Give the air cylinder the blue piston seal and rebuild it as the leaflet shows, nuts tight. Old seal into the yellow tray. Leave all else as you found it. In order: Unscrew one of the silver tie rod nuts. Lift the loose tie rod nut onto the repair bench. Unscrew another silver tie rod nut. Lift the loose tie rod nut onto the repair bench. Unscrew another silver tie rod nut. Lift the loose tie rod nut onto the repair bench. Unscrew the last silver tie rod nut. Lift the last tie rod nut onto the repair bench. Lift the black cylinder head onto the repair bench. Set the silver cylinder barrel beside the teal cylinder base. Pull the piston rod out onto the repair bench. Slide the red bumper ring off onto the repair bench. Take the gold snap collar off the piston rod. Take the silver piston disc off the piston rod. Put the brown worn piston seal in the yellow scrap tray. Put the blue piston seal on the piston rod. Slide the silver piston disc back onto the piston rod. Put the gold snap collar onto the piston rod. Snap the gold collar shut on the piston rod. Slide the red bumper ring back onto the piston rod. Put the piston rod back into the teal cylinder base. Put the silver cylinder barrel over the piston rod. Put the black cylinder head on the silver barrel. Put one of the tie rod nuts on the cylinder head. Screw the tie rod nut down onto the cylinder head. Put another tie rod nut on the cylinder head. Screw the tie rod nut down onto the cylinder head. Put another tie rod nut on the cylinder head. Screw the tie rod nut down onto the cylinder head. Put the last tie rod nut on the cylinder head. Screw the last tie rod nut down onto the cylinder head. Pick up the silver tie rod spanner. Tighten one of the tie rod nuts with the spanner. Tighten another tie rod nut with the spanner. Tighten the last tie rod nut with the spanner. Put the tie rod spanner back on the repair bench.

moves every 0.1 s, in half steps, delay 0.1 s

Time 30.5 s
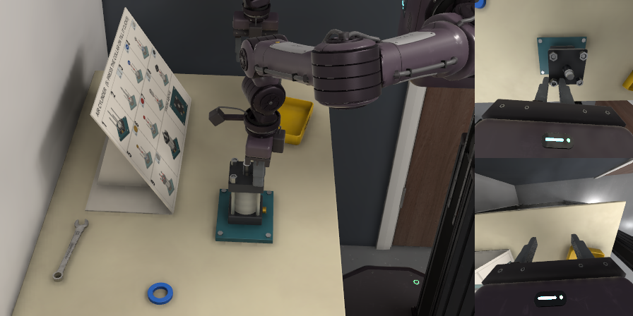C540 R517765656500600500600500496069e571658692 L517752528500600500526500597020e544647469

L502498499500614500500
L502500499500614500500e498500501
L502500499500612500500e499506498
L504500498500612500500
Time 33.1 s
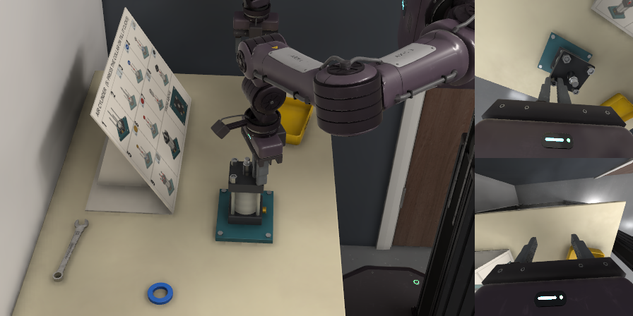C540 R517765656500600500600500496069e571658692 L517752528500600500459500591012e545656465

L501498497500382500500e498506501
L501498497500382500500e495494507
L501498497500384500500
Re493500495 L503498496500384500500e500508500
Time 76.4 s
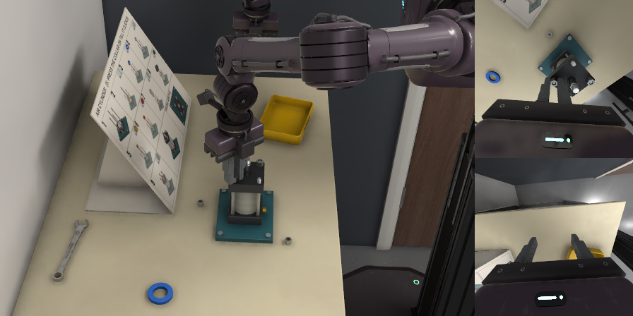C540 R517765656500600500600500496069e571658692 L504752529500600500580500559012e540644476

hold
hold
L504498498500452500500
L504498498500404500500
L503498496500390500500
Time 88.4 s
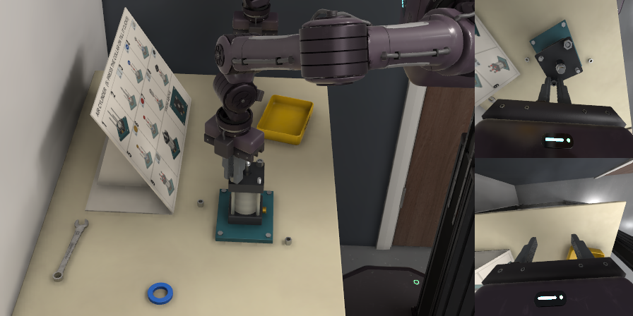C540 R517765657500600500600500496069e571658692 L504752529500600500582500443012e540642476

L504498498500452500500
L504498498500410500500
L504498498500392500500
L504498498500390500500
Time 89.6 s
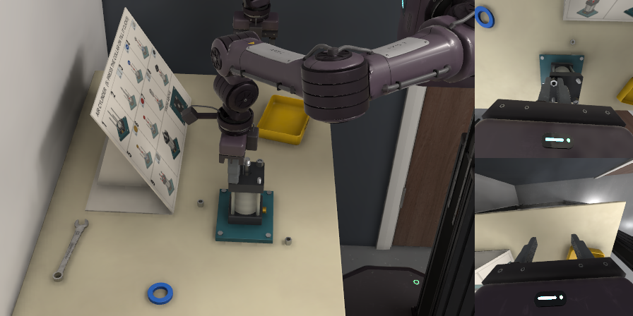C540 R517765657500600500600500496069e571658692 L504752529500600500501500600012e541654471

L503496496500390500500e497498504
L503496496500388500500e497496504
L503496496500388500500e497502504
L503496496500390500500e498494501
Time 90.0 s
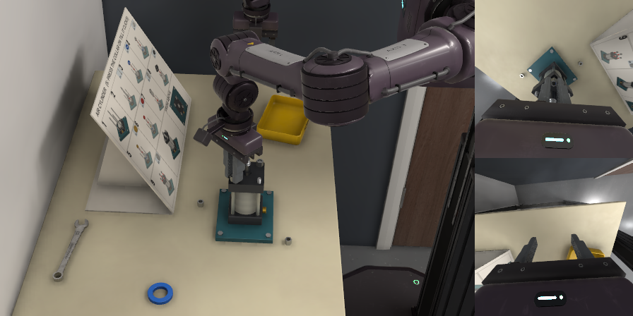C540 R517765657500600500600500496069e571658692 L504752529500600500426500567012e541655471

L503496496500390500500
L503496496500388500500e497502504
L503496496500388500500e497492504
L504496495500390500500
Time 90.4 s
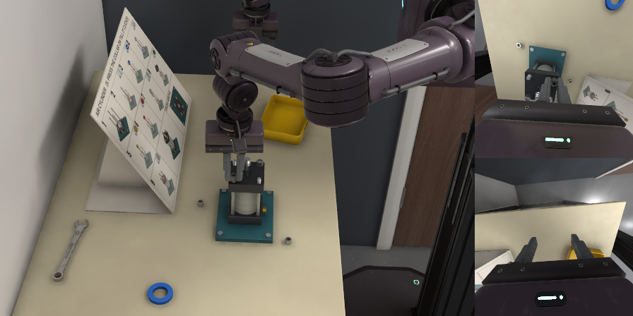C540 R517765657500600500600500496069e571658692 L504752529500600500401500488012e541656470

L504496495500390500500e497500504
L504496495500398500500e497492504
L504498495500438500500
L503500496500478500500
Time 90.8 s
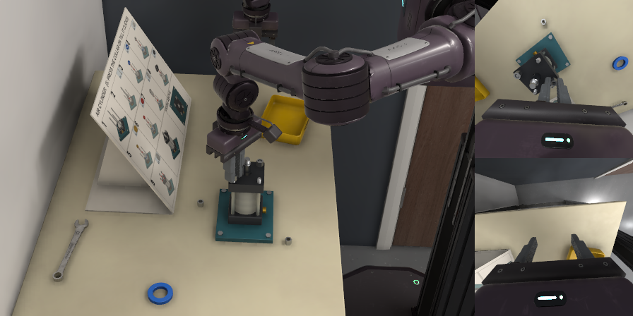C540 R517765656500600500600500496069e571657692 L504751529499600500437500422012e541655470

hold
hold
L502482492500518500500
L501466484500540500500
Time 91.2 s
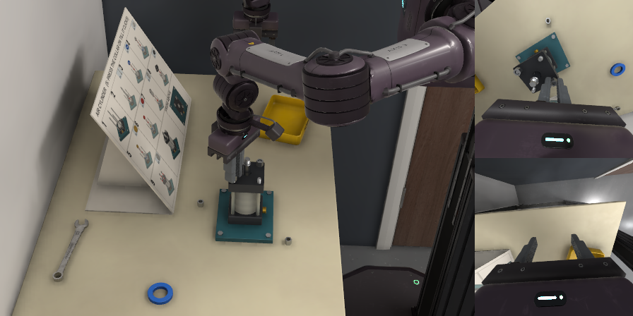C540 R517765656500600500600500496069e571658692 L504751529500600501440500420012e541655470

L491470471498568501500e507470496
L481488465500594500500
L472512465500606500500
L466532466498608501500
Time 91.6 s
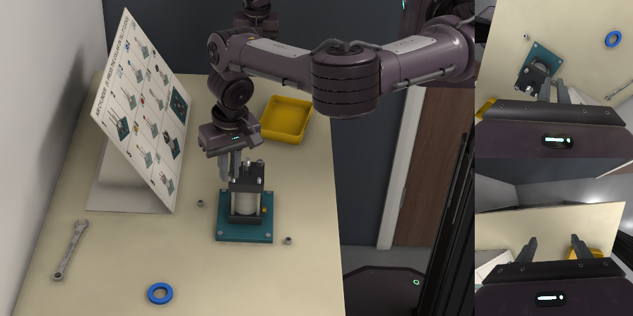C540 R518764656500600500600500496069e571658692 L501747523500600501406500466012e543650468

L461550473498608501500e480500526
L461562482500608500500
L462570493501608502500
L466576504501606502500e469540544
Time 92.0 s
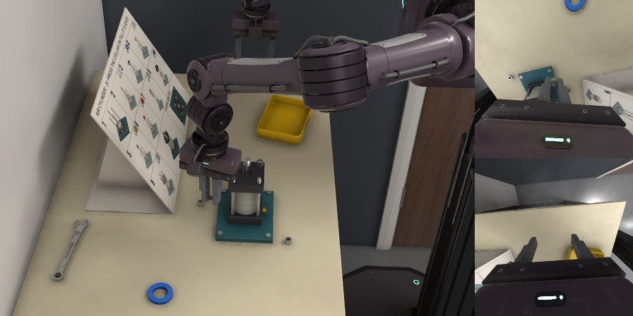C540 R517765656500600500600500496069e571658692 L492759518501600500412501547012e540651473

L474578523501606502500e468556546
L482576539501606502500e470554559
L492566554501600502500e474548561
L501552561501584502500
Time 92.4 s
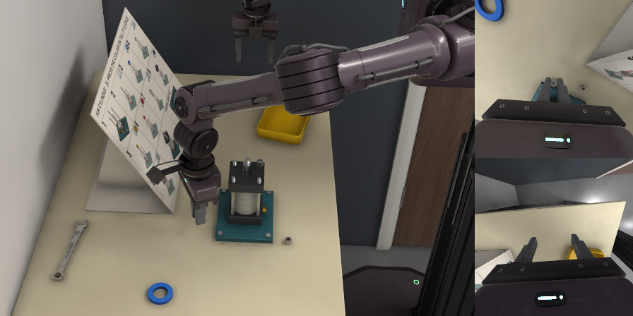C540 R517764656500600500600500496069e571658692 L486776523501600500473500596012e533661484

L505540543501550502500
L504528516501518502510
L504516500501504502508
L503504496
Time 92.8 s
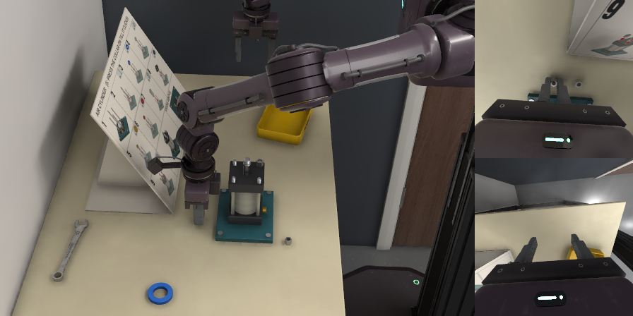C540 R517765657500600500600500496069e571658692 L486785531500600500504500600012e530667493

hold
hold
hold
hold
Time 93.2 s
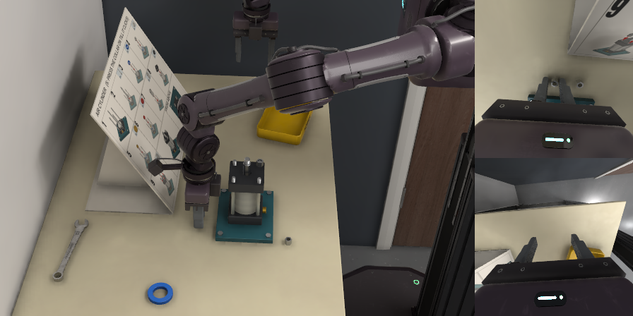C540 R517765656500600500600500496069e571658692 L486785531500600500505500600022e530667492

hold
hold
hold
hold
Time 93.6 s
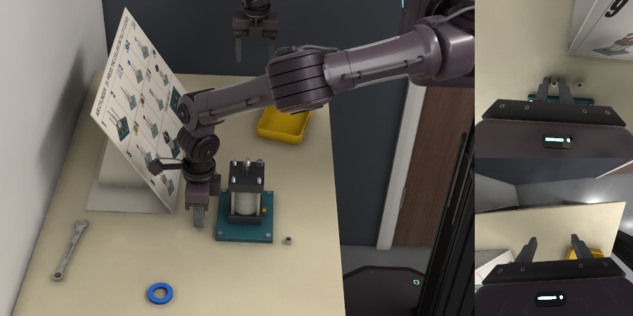C540 R517765656500600500600500496069e571658692 L486785531500600500504500600020e530667492

hold
L502462499500508500500
L504424498500516500500
L506402499500530500500
L514396501499542498500e510444476
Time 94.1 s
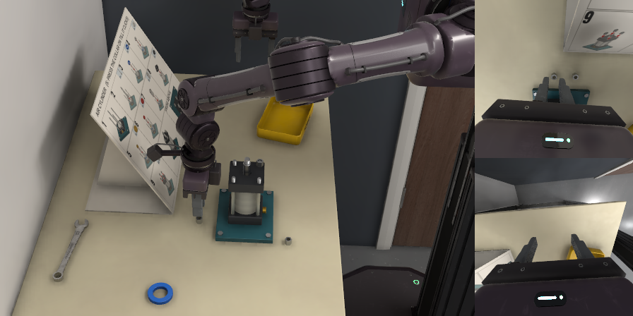C540 R517765656500600500600500496069e571658692 L486774531499600500513500599020e531661490

L520392503500550500500e515444476
L528394506500558500500
L539398509499568498500
L550406514499576498500
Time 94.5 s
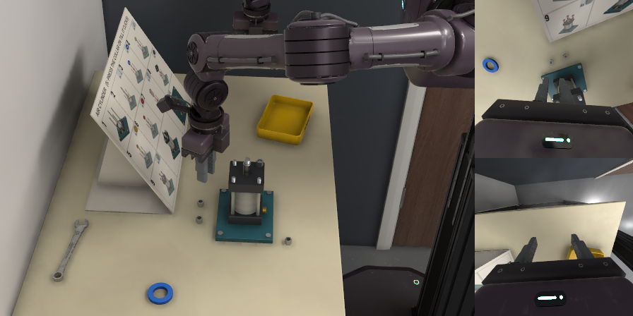C540 R517765656500600500600500496069e571658692 L491751532499600500552500585020e535647483

L565424520500588500500
L577444522500600500500
L580476523499608498500e514462504
L576508523499610498500e501482511
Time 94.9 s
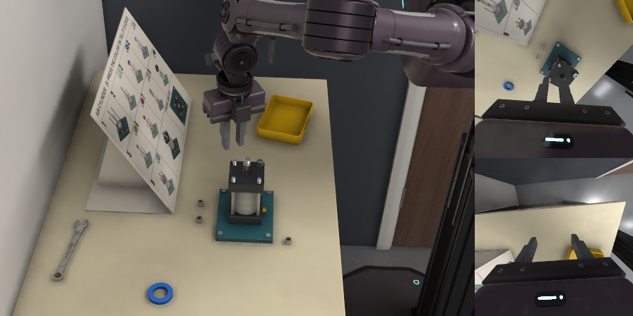C540 R517765656500600500600500496069e571658692 L505736537499600500595501530020e541634479

L562540519499608498500e487516509
L543562513500602500500
L523562506500570500500
L511550499500534500500e483536507
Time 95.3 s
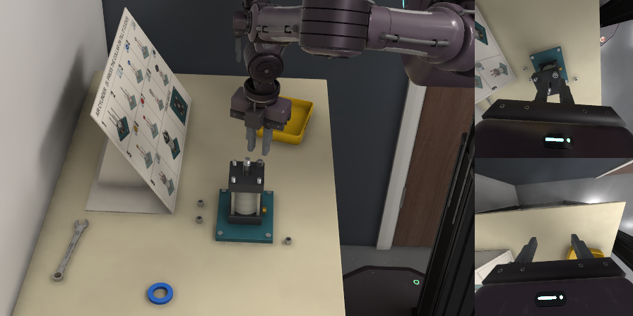C540 R517765657500600500600500496069e571658692 L517746541499600500589500454020e539635482

L504534498502514499500e489536497
L504520498502504499480e493528499
L502508499e496514500
Le497504504
